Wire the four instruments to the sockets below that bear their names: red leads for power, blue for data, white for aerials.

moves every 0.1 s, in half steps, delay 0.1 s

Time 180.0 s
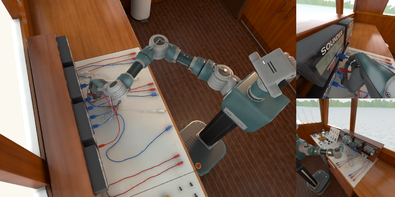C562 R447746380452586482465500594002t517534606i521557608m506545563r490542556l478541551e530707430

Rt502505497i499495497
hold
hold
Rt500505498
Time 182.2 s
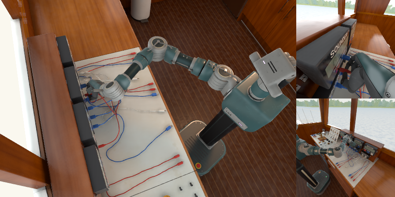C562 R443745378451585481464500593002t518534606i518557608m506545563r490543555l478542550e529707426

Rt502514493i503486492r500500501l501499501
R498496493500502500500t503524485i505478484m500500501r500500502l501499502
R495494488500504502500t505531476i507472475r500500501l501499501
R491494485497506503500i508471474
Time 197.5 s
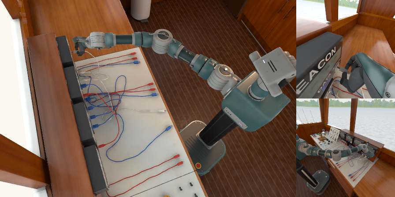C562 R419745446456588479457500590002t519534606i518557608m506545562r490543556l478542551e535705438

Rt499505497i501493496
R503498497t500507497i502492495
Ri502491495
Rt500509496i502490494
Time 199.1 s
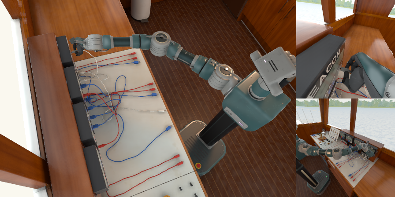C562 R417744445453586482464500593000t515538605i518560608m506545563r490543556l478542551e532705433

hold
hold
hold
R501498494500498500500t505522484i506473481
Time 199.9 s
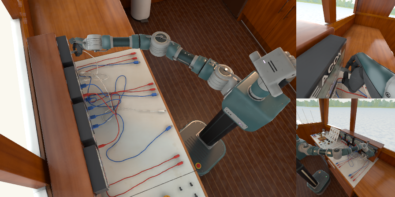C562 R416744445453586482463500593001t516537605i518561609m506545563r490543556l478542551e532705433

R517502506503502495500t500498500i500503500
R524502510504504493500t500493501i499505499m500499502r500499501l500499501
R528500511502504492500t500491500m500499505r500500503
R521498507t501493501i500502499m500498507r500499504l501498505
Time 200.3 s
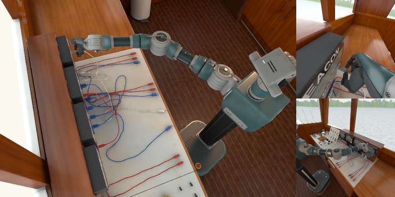C562 R419745446456588484465500594008t516532606i517566608m506544564r490543556l478541551e533705434

R510498501t501497501i500499500m500499507r500497505l501499503
Rt501500501m500500506r500498506l501499506
hold
Rr500500504l501499504
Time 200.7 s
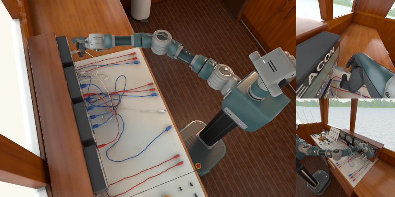C562 R420745447457589484465500594012t517528607i517566608m506543572r490540563l478539557e534705436

Rm500500501l500500502
R506496500m500500501
R514482503
R527464509
R557438521
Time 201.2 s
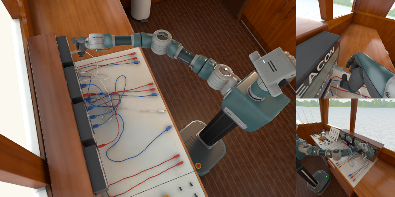C562 R421744447458589484465500594011t517528607i517566608m506543574r490540566l478539559e535705437

R587424531
R611428541
R615444544
R585468532
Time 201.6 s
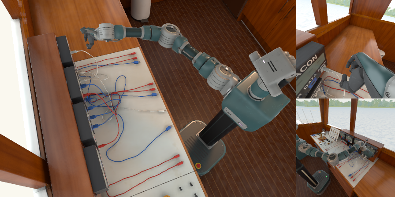C562 R436732453457589484465500594011t517528607i517566608m506543574r490540566l478539559e547706451

R546486514
R516496502
R504498499502500500500
hold
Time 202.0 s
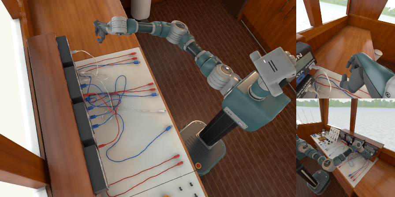C562 R448728457457589484465500594011t517528607i517566608m506543574r490540566l478539559e556709458

hold
B500499500
B498496500
B496489500
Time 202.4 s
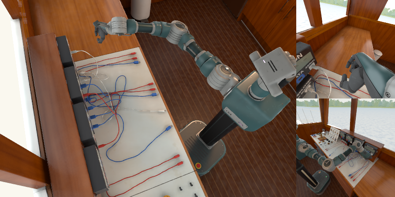C562 R448728457457589485465499594011t517528607i517566608m506543574r490540566l478539559e556709458

B492480500
B490471500
B487465500
B486460500
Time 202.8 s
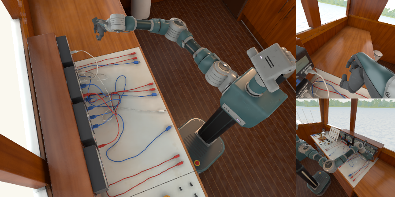C562 R445727464457589485465499594011t517528607i517566608m506543574r490540566l478539559e553709465

B484458500
B484456500
B484457500
B485458500
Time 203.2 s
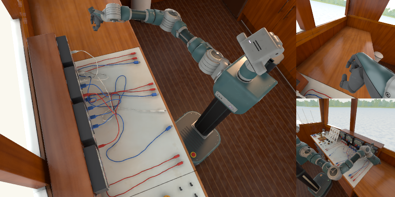C562 R439728481457589484465500594011t517528607i517566608m506543574r490540566l478539559e547709482

B486462500
B488468500
B490475500
B493482501
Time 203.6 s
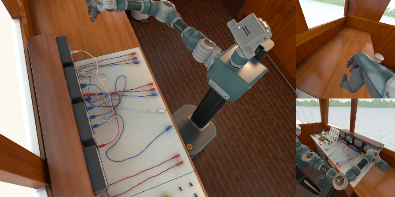C562 R433728498457589484465500594011t517528607i517566608m506543574r490540566l478539559e541709498

B497490501
hold
hold
hold
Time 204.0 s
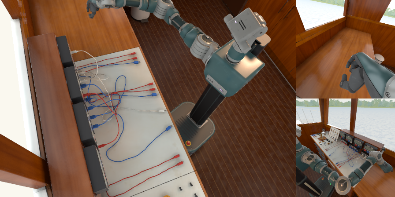C562 R431728503457589484465500594011t517528607i517566608m506543574r490540566l478539559e539709503

hold
hold
hold
hold
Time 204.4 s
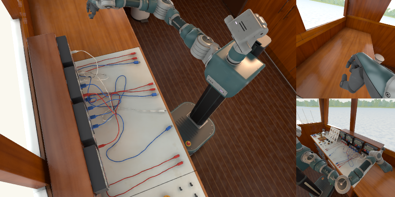C562 R431728502457589484465500594011t517528607i517566608m506543574r490540566l478539559e539709503

hold
R517504492
R534512482
R564526469492506500500
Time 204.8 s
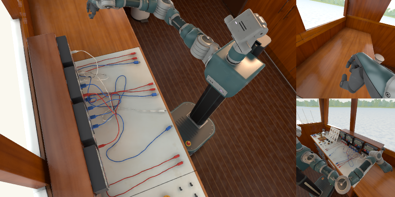C562 R432728501457589484465499594011t517528607i517566608m506543574r490540566l478539559e540709503

R588538457481514501500
R602548450465530501500e556524529
R604552449449544497500
R595552452439556495500
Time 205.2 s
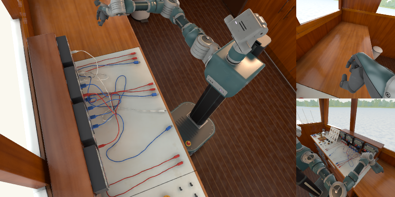C562 R447735493454586478475511596011t517528607i517566608m506543574r490540566l478539559e550712509

R585548458438566492500
R574542461439574486500e517524505
R567538464443580481500e504524499
R557534465448584476500e495510497
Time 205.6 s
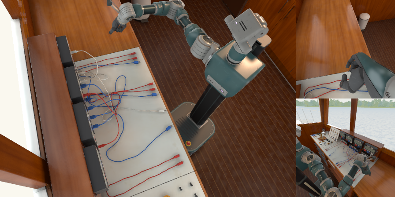C562 R465745484445576466518551584011t517528607i517566608m506543574r490540566l478539559e557717512

R552532468455586474500e492490498
R545528468462588470500e488472499
R543528470467590467500
R539526471473590462500
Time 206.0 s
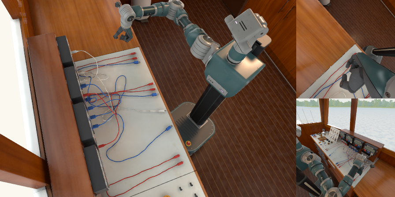C562 R475752477440577476567564538011t517528607i517566608m506543574r490540566l478539559e557716512

R534524474478590459500
R529524475484590457500e469498486
R527526476489588454500
R524526477495586449500
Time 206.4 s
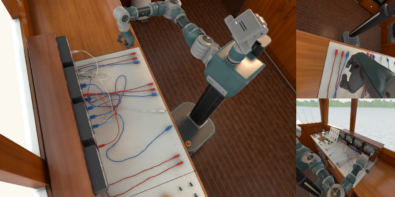C562 R483758473456590498588542477011t517528607i517566608m506543574r490540566l478539559e552714510

R522528481500586446500
R520528480502584443500
R519530482507580442500
R519536484510574438500
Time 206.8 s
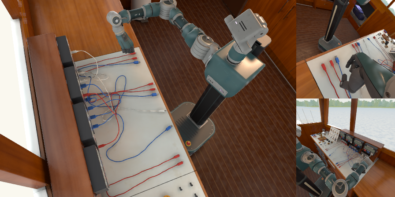C562 R488764469497599511568510427011t517528607i517566608m506543574r490540566l478539559e545711507

R516540486511568441500
R515542489511556449500
R515540491510540461500
R512534495506522479500
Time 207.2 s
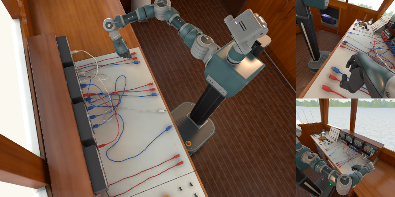C562 R493771466543590508527496404011t517528607i517566608m506543574r490540566l478539559e538709502

R507526496502510492500
R504516499
R504508499
hold
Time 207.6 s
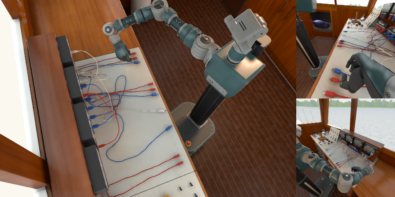C562 R494777466553585505516497401011t517528607i517566608m506543574r490540566l478539559e535709500

hold
hold
R527502491520500503500e521506514
R550508484536502505500e539508527
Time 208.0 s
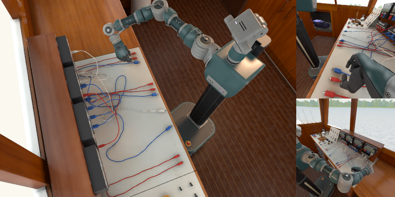C562 R495778466553585506516497401011t517528607i517566608m506543574r490540566l478539559e535709500

R545522487535504507500
R524534496525502507500
R508538500514500502500
R504530501
